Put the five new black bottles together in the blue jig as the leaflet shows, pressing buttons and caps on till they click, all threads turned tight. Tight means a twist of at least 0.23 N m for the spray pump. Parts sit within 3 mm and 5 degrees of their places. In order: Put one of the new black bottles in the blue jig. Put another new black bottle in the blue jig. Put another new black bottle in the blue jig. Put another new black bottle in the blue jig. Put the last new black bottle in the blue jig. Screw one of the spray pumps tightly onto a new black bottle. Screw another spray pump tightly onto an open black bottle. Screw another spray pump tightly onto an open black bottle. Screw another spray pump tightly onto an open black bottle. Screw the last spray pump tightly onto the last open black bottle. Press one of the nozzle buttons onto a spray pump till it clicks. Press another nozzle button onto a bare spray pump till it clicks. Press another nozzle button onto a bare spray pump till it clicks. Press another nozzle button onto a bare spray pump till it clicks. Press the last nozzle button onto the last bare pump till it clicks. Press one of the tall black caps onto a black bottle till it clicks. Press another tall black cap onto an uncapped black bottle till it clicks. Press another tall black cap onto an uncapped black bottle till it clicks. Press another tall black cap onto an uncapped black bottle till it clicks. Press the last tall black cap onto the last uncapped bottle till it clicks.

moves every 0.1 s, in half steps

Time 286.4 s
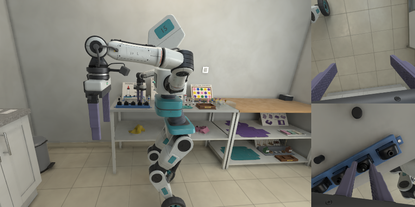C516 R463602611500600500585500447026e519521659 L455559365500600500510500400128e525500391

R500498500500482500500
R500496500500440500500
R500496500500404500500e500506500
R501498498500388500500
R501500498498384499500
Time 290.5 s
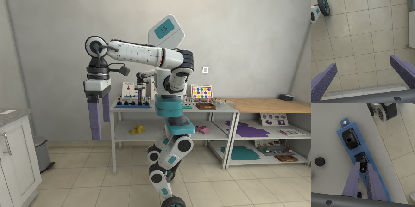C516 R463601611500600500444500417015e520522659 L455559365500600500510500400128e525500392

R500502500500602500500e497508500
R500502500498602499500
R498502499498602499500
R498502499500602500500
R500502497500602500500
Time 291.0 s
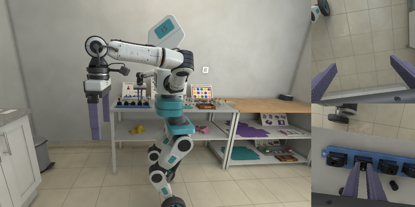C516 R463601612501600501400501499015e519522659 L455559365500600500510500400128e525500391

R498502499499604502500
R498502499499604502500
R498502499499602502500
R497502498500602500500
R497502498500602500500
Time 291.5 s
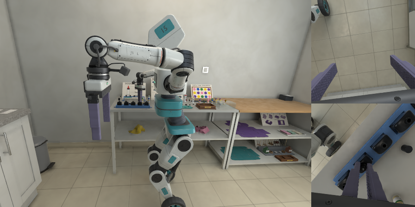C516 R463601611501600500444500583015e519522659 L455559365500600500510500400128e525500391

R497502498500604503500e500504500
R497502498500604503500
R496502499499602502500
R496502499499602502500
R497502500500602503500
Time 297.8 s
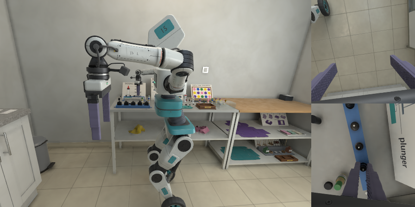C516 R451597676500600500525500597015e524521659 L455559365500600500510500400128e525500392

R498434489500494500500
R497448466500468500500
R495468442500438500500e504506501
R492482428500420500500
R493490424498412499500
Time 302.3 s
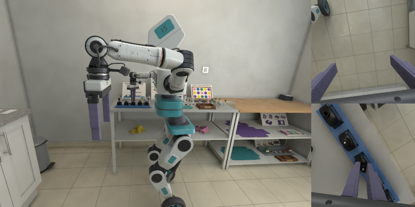C516 R445600610500600500433500426015e503535658 L455559365500600500510500400128e525500391

R500504500500614500500
R500504500500614500500
R500504500499614502500
R500504500499614502500
R498504499500616500500
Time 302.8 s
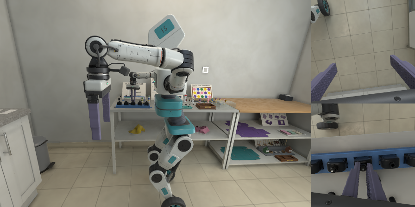C516 R446601610500600500401500512015e503535658 L455559365500600500510500400128e525500391

R498504499500616500500
R498504499500614500500
R498504499500614503500
R498504499502614501500
R497504500500614500500
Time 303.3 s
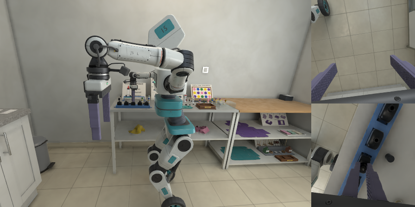C516 R446601610500600500473500596015e503535658 L455559365500600500510500400128e525500391

R499504502499616502500
R499504502500616503500
R499504502502614501500
R499502502500614500500
R499502502500616500500
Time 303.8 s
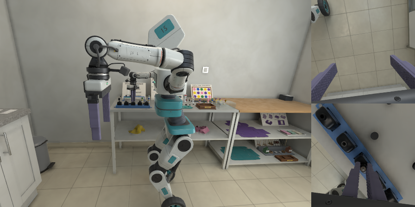C516 R446601610500600500572500570015e503535658 L455559365500600500510500400128e525500391

R499502502503616500500
R499502502503612500500
R499502502500612500500e499494502
R500502503500612500500
R502502501503604500500
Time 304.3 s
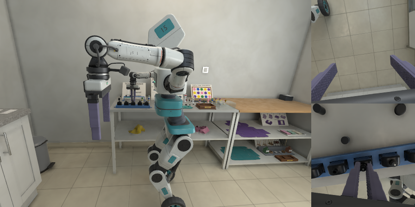C516 R445601610500600499595500469015e503534658 L455559365500600500510500400128e525500391

R502502501503566500500
hold
hold
hold
R502502501500500500510
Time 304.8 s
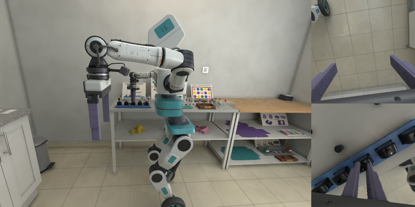C516 R445601610499600500582500443015e503534658 L455559365500600500510500400128e525500391

hold
hold
hold
R498500499
hold
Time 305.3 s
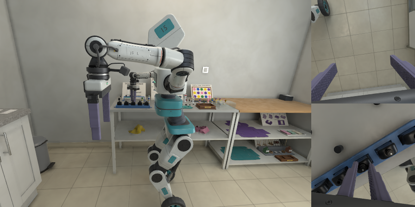C516 R446601610500600500582500443025e503534658 L455559365500600500510500400128e525500391

R498498499500474500500
R500498500500430500500
R500500500500400500500
R500500500500390500500
R500500500500390500500
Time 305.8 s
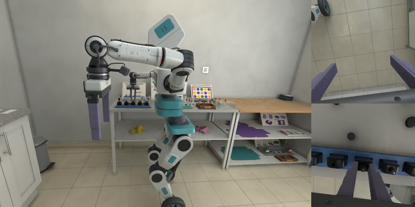C516 R446601610500600500599500517025e503534658 L455559365500600500510500400128e525500391

R500500500500390500500
R500500500500388500500
R500500500500388500500
R500500500500390500500
R500500500500390500500
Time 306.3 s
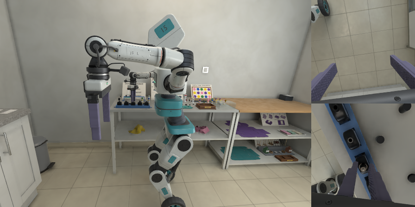C516 R446601610500600500534500594025e503534658 L455559365500600500510500400128e525500391

R500500500500390500500
R500500500500390500500
R500500500500388500500
R500500500500388500500
R500500500500390500500
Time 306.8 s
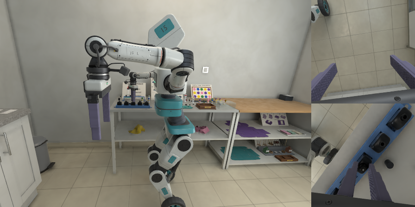C516 R446601610500600500434500575025e503534658 L455559365500600500510500400128e525500391

R500500500500390500500
R500500500500388500500
R500500500500388500500
R500500500500390500500
R500500500501390498500
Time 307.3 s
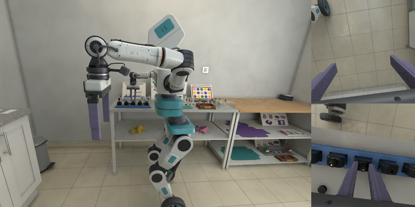C516 R446601610500600500402500480025e503534658 L455559365500600500510500400128e525500391

R500500500501414498475
R500500500500460500500
R500500500500490500500
hold
hold
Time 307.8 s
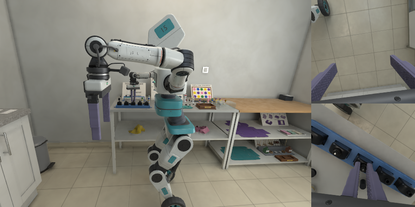C516 R446601610500600501412500452015e503535658 L455559365500600500510500400128e525500391

hold
R500502500500510500500
R500502500500524500500
R500504500500550500500
R500504500500584500500
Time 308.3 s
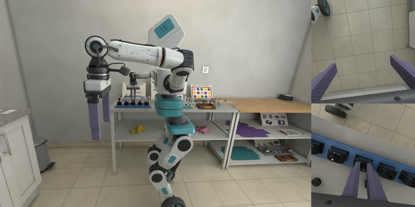C516 R446601610500600500402500480015e503535658 L455559365500600500510500400128e525500391

R500504500500604500500
R500504500500612500500
R500504500500612500500
R500504500500612500500
R500502500500612500500
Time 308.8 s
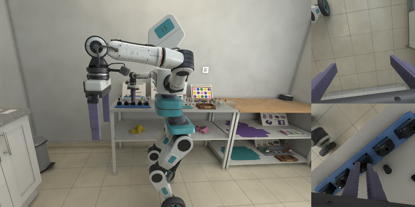C516 R445601610500600500434500575015e503535658 L455559365500600500510500400128e525500391

R500502500500612500500
R500502500502612501500
R500502500502612501500
R500502500500612500500
R500502500500612500500
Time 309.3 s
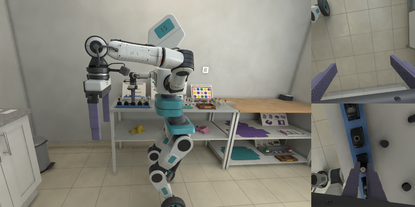C516 R445601610500600500534500594015e503535658 L455559365500600500510500400128e525500391

R500502500500612500500
R500502500502612501500
R500502500502612501500
R499502502500612500500
R499502502500612500500
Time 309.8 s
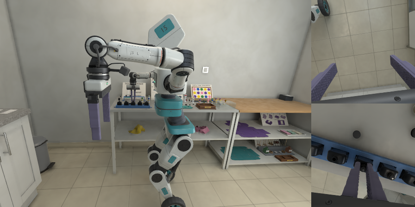C516 R445601610500600500599500515015e503535658 L455559365500600500510500400128e525500391

R500502500500612500500
R500502500500598500500
R500502500500574500500
R499502502500548500500
R499502502500524500500
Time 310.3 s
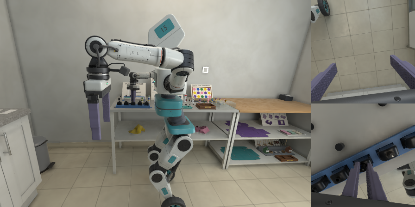C516 R446601610500600500586500450015e503535658 L455559365500600500510500400128e525500391

hold
hold
R500502500500502500517
hold
hold
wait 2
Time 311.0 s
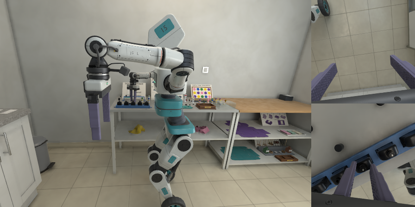C516 R446601610500600500585500448032e503535658 L455559365500600500510500400128e525500391

hold
R500494500
R500476500
R499458504500496500500
R498456523500482500500
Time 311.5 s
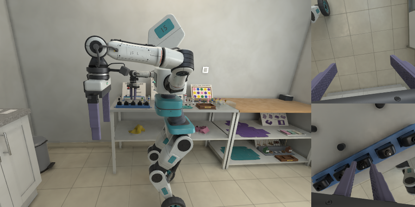C516 R445595611500600500587500451032e503534658 L455559365500600500510500400128e525500391

R495464548500466500500
R493476571500442500500
R493484589500422500500
R492490597500414500500
R490494599500412500500
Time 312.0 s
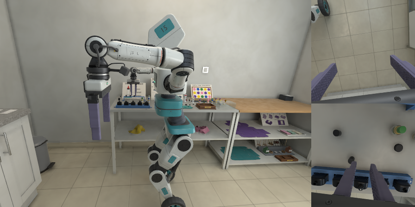C516 R443590633500600500599500513032e513523659 L455559365500600500510500400128e525500391

R492498597502412501500
R492500597502412501500
R493500599502412501500
R492500597502412501500
R490498596502414501500
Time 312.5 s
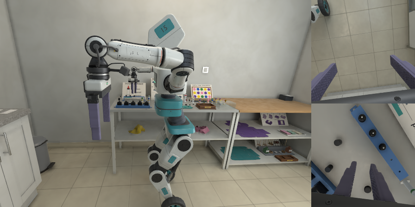C516 R441590660500600499557501582032e516519659 L455559365500600500510500400128e525500391

R492500590503420500500
R495500573503444500500
R497502549502468501500
R497500525
hold
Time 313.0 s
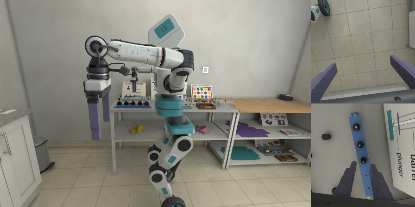C516 R439590674500600500524500597032e513523659 L455559365500600500510500400128e525500391

hold
R500500500
R500504500
R500518500
R500536500
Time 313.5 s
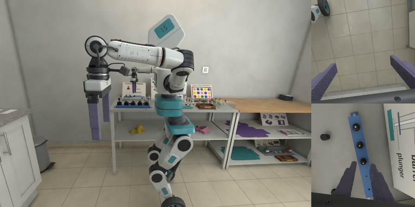C516 R439592674500600500524500597032e513523659 L455559365500600500510500400128e525500391

R499544502
R500546500
R500538500500498500500
R500526500
R502514501
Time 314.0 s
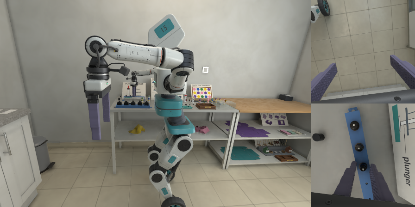C516 R439602674500600500524500597032e512524659 L455559365500600500510500400128e525500391

hold
hold
R500498500500500500468
hold
hold
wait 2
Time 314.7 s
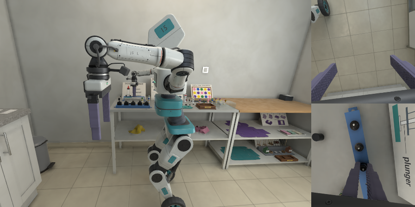C516 R439602674500600500524500597015e512524659 L455559365500600500510500400128e525500391

hold
R500496500
R500474500
R500450500
R500436497
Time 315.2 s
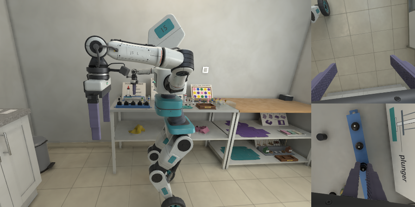C516 R439595674500600500524500597015e513523659 L455559365500600500510500400128e525500391

R498434489500494500500
R493450465498468499500e497508500
R489468440500440497500e492516501
R486482426501420498500e492518501
R486490423500412500500e490514500
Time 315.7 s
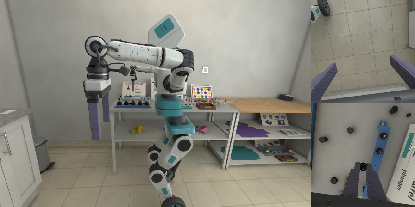C516 R437584661500600501475499597015e512524659 L455559365500600500510500400128e525500391

R487496422498410499500
R486498421498410499500
R486500421498408499500
R486500421498408499500
R486500421498410499500
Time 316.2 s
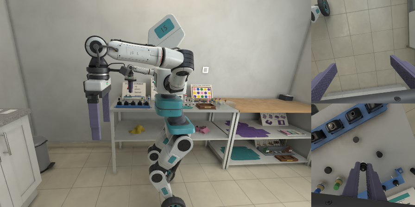C516 R433584639500600501409500542015e505531659 L455559365500600500510500400128e525500391

R486500421498410499500
R486500421498408499500
R486500421498408499500
R486502421500410500500e450530481
R486502423500414500500e454512482
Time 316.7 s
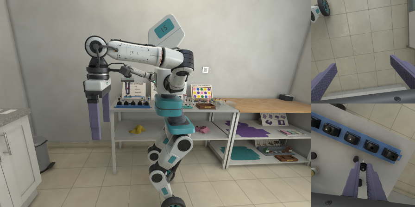C516 R430584617500600501409500458015e491542654 L455559365500600500510500400128e525500391

R488500435498436499500e460502484
R491500451498464499500e468498487
R494500474500484500500e485500494
hold
hold
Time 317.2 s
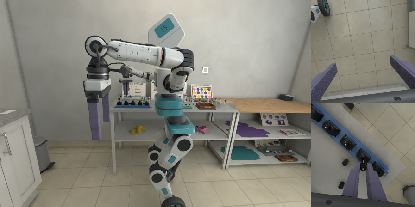C516 R428584608500600501423501436015e484542651 L455559365500600500510500400128e525499391

hold
R500514500500496500500
R500530500500492500500
R500544500500486500500
R500550500499482502500
